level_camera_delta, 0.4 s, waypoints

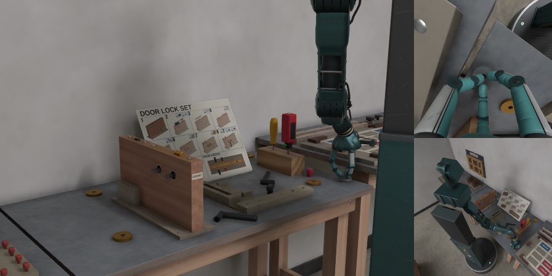R 498 562 1811, 2 100 2, -78 3 -62, 13, tips 0 -7 151, 15 9 153, -17 10 152. Base. Camera 592, 0 23 97, 100 0 0

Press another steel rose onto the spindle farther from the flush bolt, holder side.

R501505499496500503489t500502501i493496500m506497500 B500500500
